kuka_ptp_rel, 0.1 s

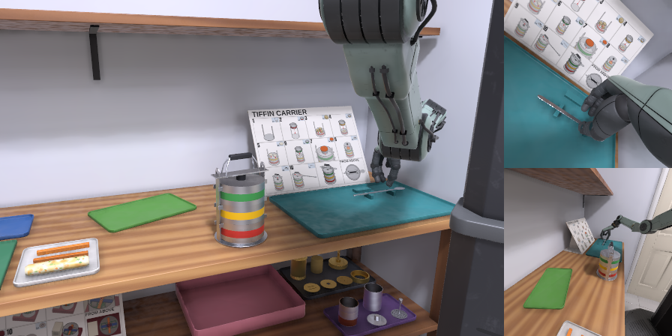R joints 86 49 48 32 -75 -55, 253 -726 60, 3 -1 -100, 85 -53 3, 22, tips 19 35 149, 31 77 150, 8 77 150, -13 49 80. Torso joints 647. Base. Camera -114 542 433, 56 -79 -26, -82 -58 1

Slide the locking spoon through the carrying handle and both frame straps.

PTP_REL {A1 0.13, A2 -0.02, A3 -1.24, A4 0.47, A5 1.00, A6 -0.75}
